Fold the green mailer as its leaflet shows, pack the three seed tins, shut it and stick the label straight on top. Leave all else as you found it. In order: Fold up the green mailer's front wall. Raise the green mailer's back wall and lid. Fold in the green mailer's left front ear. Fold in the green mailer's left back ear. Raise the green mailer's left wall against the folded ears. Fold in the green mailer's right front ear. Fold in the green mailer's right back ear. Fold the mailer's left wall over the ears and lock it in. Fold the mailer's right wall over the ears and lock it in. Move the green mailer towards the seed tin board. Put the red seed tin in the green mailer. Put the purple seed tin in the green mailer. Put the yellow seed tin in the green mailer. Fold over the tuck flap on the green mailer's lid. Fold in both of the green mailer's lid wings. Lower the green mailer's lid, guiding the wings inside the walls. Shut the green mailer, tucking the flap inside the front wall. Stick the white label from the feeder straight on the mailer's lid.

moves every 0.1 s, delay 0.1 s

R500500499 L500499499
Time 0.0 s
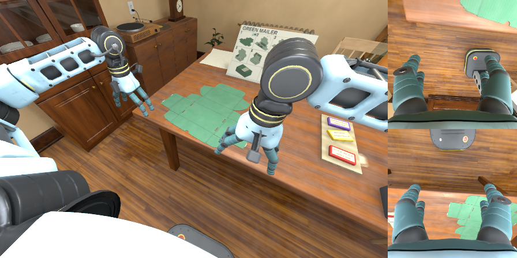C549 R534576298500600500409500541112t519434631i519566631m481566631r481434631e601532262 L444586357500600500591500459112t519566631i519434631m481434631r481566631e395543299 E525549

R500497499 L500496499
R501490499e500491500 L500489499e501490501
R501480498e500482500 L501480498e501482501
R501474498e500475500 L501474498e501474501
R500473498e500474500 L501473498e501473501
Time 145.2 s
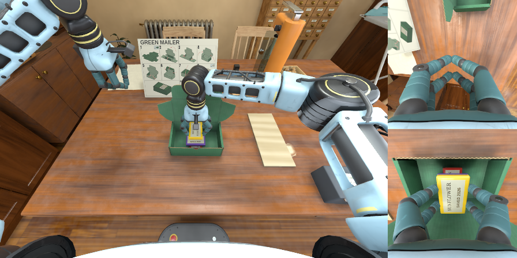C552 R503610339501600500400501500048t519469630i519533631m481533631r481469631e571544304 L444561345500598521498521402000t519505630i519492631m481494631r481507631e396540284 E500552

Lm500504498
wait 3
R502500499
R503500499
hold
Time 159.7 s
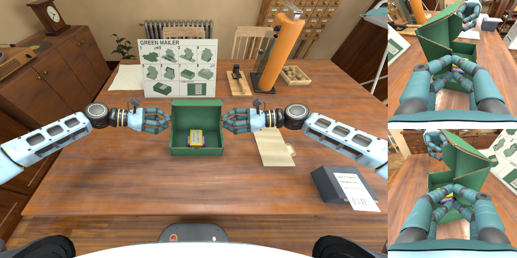C552 R532600340408535519520500598000t518497631i519508631m481507631r481496631e621566265 L474600341592534519520500402000t518504631i519492631m481495630r481507630e385568265 E500552

R525499502500490498500t500500498i500495497m500496497r500504497 L475499502500510503500t500500499i500504498m500503498r500497498e502496506
R523499503500489496500t500486500i500510500m500510500r500488500 L477499503500511504500t500514500i500490500m500488500r500511500e504495510
R520498503500489494500t500480500i500519500m500519500r500477500 L480498503501511506500t500520500i500481500m500479500r500521500
R520498504500489493500t500479501i500521501m500519501r500478501 L480499504501511506500t500521501i500480501m500479501r500520501
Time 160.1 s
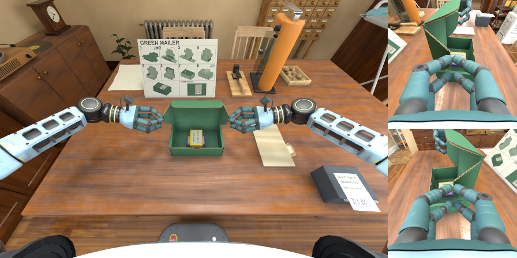C552 R540600341408537509510499600005t518489631i519511630m481511631r481491631e621566266 L467600341593537509509501400006t518511631i519489630m481490630r481510630e385567267 E500552

R521497506501489493500i500514500 L479498507501511507500t500513500
R521497510501489493500i500507500r500493500 L478497511501510507500
R518495516501490493500i500502500 L482495517501510507500i500498500
R513494521500490493500 L488493521501510507500t500501500
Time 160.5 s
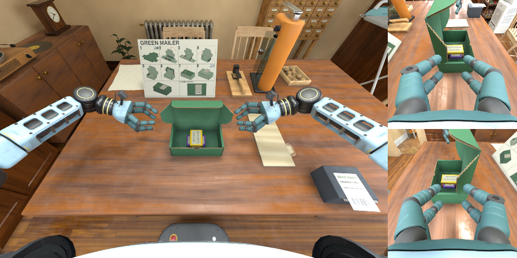C552 R547599344410544498497498600039t518472631i519528631m481527631r481473632e618565271 L459600344590544498497502400039t518527631i519472631m481473631r481527631e388566271 E500552

R507493523500490493500 L494492523500510507500
R502492522500490493500 L498492522500510507500
R499492520501490493500 L501493520501510507500
R498493517501490493500 L502493517501510507500
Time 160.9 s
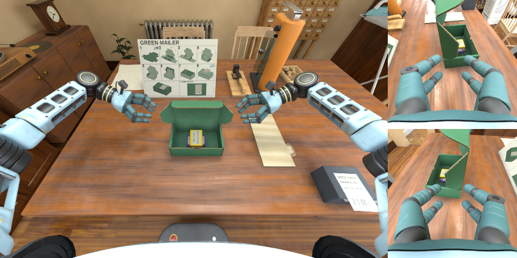C552 R550597351415551487484499599040t518472631i519528631m481527631r481472631e611564281 L457597352585551487484501401040t518528631i519472631m481472631r481528631e395565282 E500552

R498494514501490493500 L503494514501510507500
R498495512501490493500 L502494512501510507500
L502496507501507505500
R499497503
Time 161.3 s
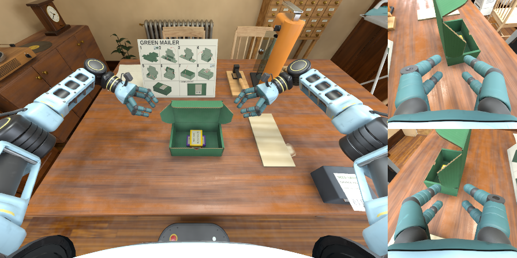C552 R550596356421558478472500596040t518472631i519528631m481527631r481472631e600561291 L457596357579557477472501404040t518528631i519472631m481472631r481528631e406562291 E500552

hold
hold
hold
hold
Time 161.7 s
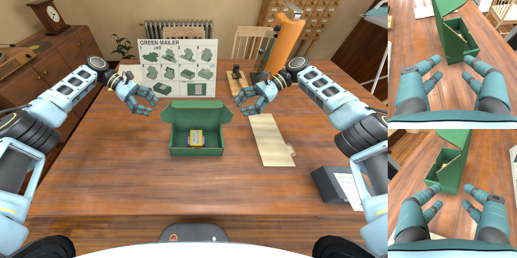C552 R549595357422559477471500596040t518472631i519528631m481527631r481472631e598560293 L457596357578559476471500404040t518528631i519472631m481472631r481528631e409560293 E500552

hold
R499500498
L501499498
hold
R499499498
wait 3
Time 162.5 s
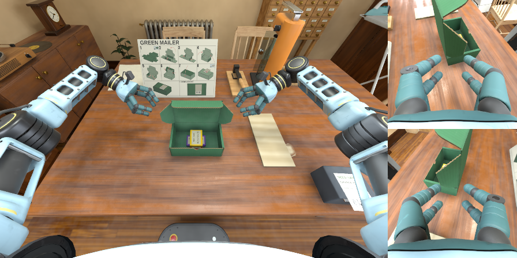C552 R549595357422559477471500596040t518472631i519528631m481527631r481472631e598560293 L458596357578559476471500404040t518528631i519472631m481472631r481528631e409560293 E500552

R484500496 L518500495
R469501494501499500500 L535501492501500500500
R460501491e497502502 L544501489e500503499
R463500491 L540500489
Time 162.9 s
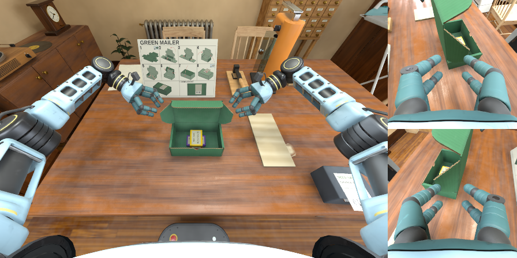C552 R543596356423559477471499596040t518472631i519528631m481527631r481472631e598561293 L465596356577559477470501404040t518528631i519472631m481472631r481528631e409561293 E500552

R472500491500500500500 L529499490500499500500
R480499493 L520499492
R486500494 L514499494
R488500494501500500500 L512500494501500500500
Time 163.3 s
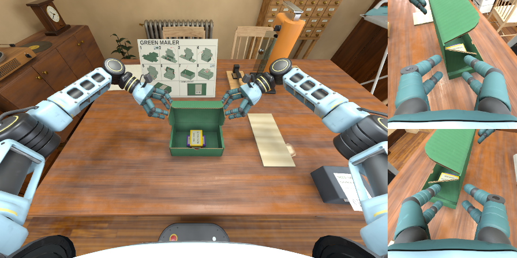C552 R534596354423559476470499595040t518472631i519528631m481527631r481472631e598561293 L474596353577559477471501404040t518528631i519472631m481472631r481528631e408562293 E500552

R492501489507500500500 L508501490507500500500
R496503484514500500500 L504503484514500500500
R499504481519500500500t500500499 L501504481519500499500
R499505481520500500500 L500505481520500499500
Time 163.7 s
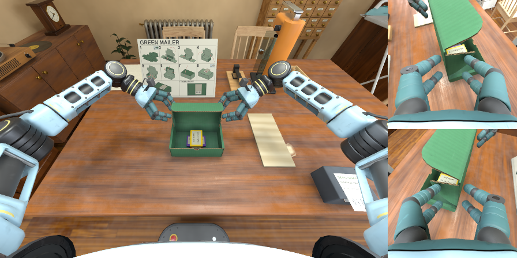C552 R531597350423561482470490595040t518472631i519528631m481527631r481472631e602562290 L477597350577561483471510405040t518528631i519472631m481472631r481528631e405563290 E500552

R500506483520500500500 L500506482520500499500t501499500
R500507484520500500500 L500508484520500500500
R500508484521500500500 L500509484521500500500
R500509484521500500500t501500501 L500510485521500500500
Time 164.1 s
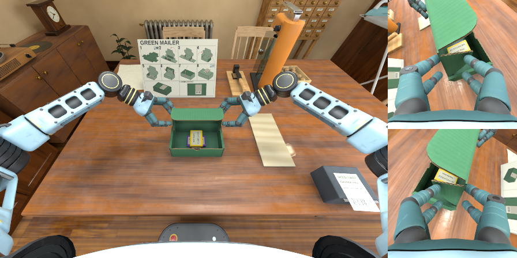C552 R531599345423564498470468590041t518472630i519529631m481527631r481472631e611564281 L477599345577563498471533410041t519528631i519471631m481472631r481528631e395564282 E500552

R500510485521500500500 L500510485521500500500
R500511486520500500500e515499478 L500511486520500500500e484499479
R499512487520500500500i500498500e514498478 L500511487520500500500t499500500
R499512488520500500500 L500512488520500500500i500502499
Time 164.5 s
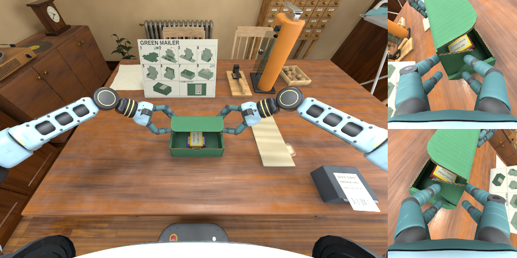C552 R531603341423562514470446579042t519471631i519529631m481527631r481472631e618564272 L477603341577562514471554421041t519528631i519471631m481472631r481528631e388565273 E500552

R500513489520500500500 L500513489520500500500
R500513490520499500500t499501500i500497500 L500514490521500500500i500503499
R500514491521500500500 L500514491521501499500
R500514493520500500500 L500513492520501499500
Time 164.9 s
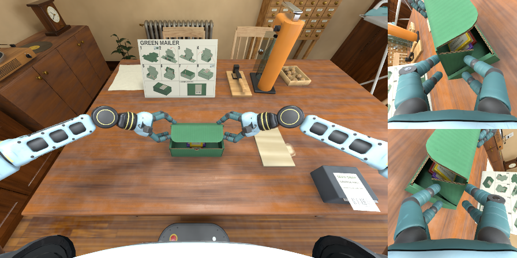C552 R531607338423557528470429564042t519471631i519529631m481527631r481472631e622564265 L477607338577557529471572437041t518528631i519471631m481472631r481528631e384565267 E500552

R500510495514500500500 L500509494513500500500
Ri500497500 L500505497507500500500i500504500
hold
R499500499 Lt501499500
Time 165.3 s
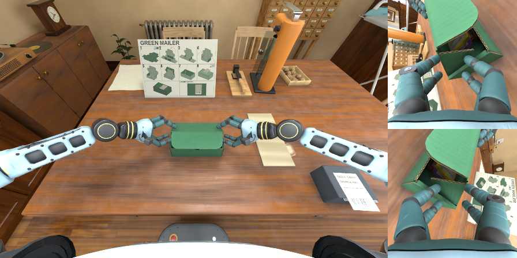C552 R531610337423552536470420552041t518472631i519529631m481527631r481472631e623564261 L477610337577552537471580448041t518528631i519471631m481472631r481528631e382566263 E500552

hold
Rt500502499i500497499
L500499499t500502500i500501500m500497500r500503500
Rt501502499 L494497498499498501500
L487493497498497503500t500503500
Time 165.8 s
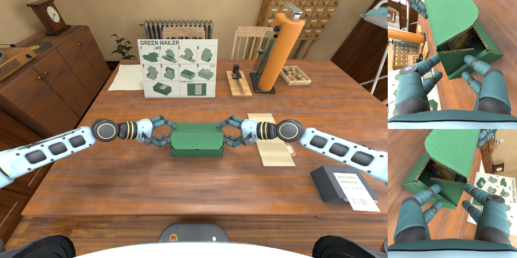C552 R531610337423552536470420552040t518472631i519528631m481527631r481472631e623564261 L477610337578552537471581448041t519529631i519471631m481472631r481528631e382566262 E500552

Rt501501500 L483486494494493506500i500500499
L483479491491489510500t500501500i500499500
L487473487489485512500i500498500
Ri500496500 L491470484488483514500
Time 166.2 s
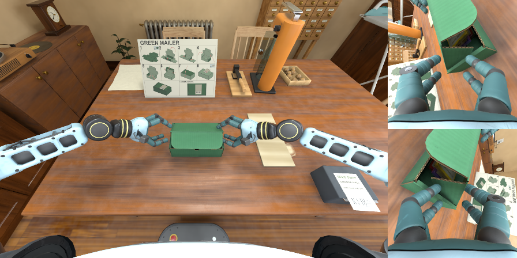C552 R531610337423552536470420552040t519473631i519529631m481527631r481472631e623564261 L472606335572558538470575442044t519531631i519471631m481470631r481530631e380561259 E500552

L498469482488483514500t500499500
Rt500500501 L505470482488483514500
L516477486488483513500i500499500
Ri500496499 L526485490488483513500
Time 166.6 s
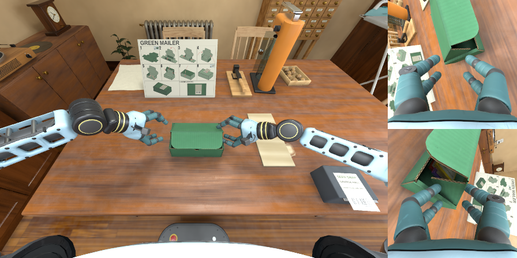C552 R531610337423552536470420552040t519473631i519529631m481527631r481472631e623564261 L470597330553574541472561426044t519531631i519470631m481470631r481530631e380557261 E500552

L534493495488483514500e540501563
Rt499499500i500495499 L538498497488483514500
L539500498488484514500
L539501498488484514500
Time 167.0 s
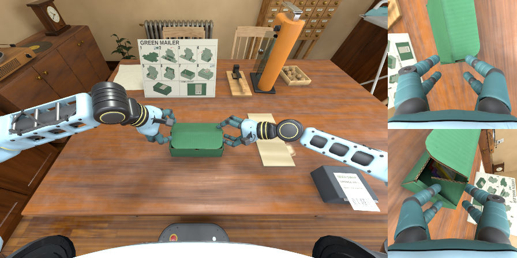C552 R531610337423552536470420552040t519472632i519529631m481527631r481472631e623564261 L479594327532587538480545413045t519530631i519470631m481470631r481530631e391557280 E500552

L538501498488484514500
L536502498488484513500
L533502498490486511500
L529502498492489509500
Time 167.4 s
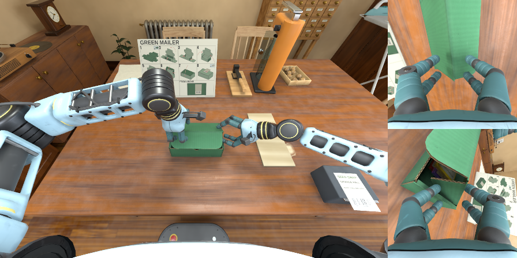C552 R531610337423552536470420552041t518472631i519528631m481527631r481472631e623564261 L492594327510595528491529405045t519530631i519470631m481470631r481530631e412555297 E500552

Rt501500499 L523501499
Ri500495499 L518501499
L511501499
Rt500501500
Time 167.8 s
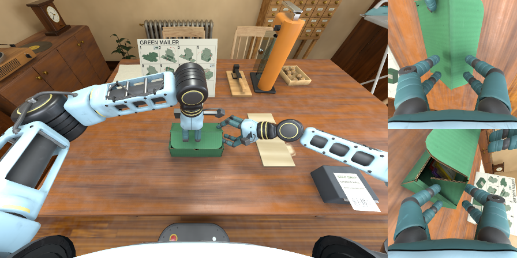C552 R531610337423552536470420552041t519471631i519528631m481527631r481472631e623564261 L501595327500598521499521402045t519530631i519470631m481470631r481530631e426554302 E500552

Rt500501500
hold
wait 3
Ri500494499 L498499499
Rt500502501
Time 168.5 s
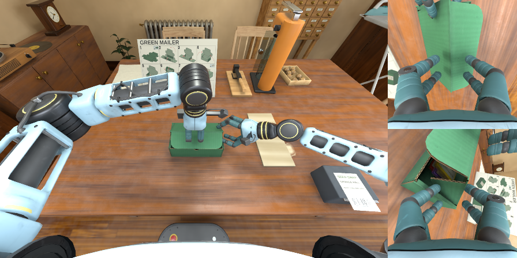C552 R531610337423552536470420552041t519471631i519528631m481527631r481472631e623564261 L502595327500598522499522402045t519530631i519470631m481470631r481530631e428554302 E500552

hold
hold
hold
hold
L499504497500499500500
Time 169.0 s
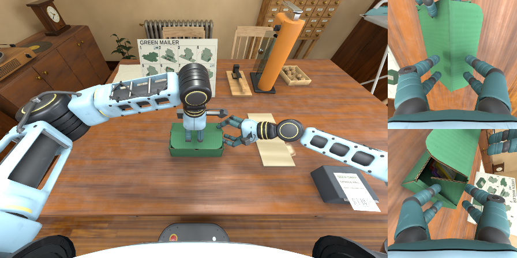C552 R531610337423552536470420552040t519472632i519528631m481527631r481472631e623564261 L502595327500598522498522402045t519530631i519470631m481470631r481530631e427554302 E500552

Rt500501499 L498509494501499500500
L498513491501498500500
R500499500 L498513491
R506495504 L499509494501499500500
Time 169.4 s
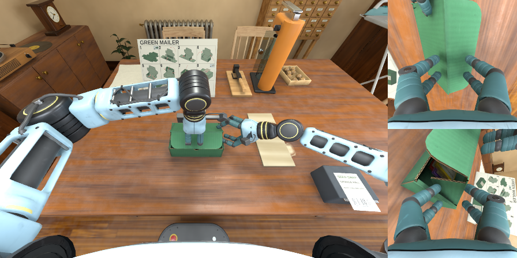C552 R531610337423552536470420552040t519472631i519528631m481527631r481472631e623564261 L502598325500597523500523403045t519530631i519470631m481470631r481530631e427555302 E500552

R512492511501498499500
R511490522502492497500 L499501498
R505491533504486494500i500501500
R497492540505482492500t500499500i500504501e475511542
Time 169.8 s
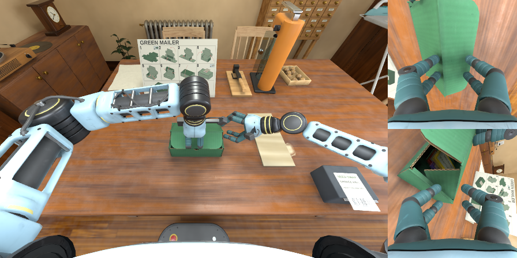C552 R534608342422553533466420549034t519473631i519523630m481527631r481472631e623564262 L502600324500597524500524403045t519530631i519469631m481469631r481530631e427556302 E500552

R492494543505481491500 Lm500501500
R487496543505481491500i500503501 Li500501500
R484500542505481491500i500502500
R478506535505480491500
